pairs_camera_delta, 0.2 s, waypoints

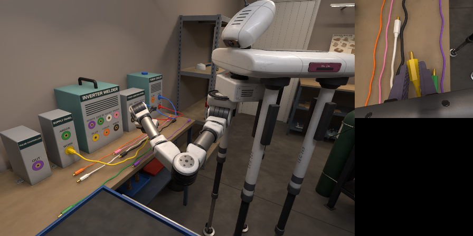R -143 84 1056, 13 54 83, 96 13 -23, 18. Base. Camera 558, 3 -92 -39

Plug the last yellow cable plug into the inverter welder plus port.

position x=-15 y=-11 z=-36 rotation rx=+0.3 ry=-8.6 rz=-3.7 grip=-18 | base forward=+0 left=+0 turn_left=+0.0
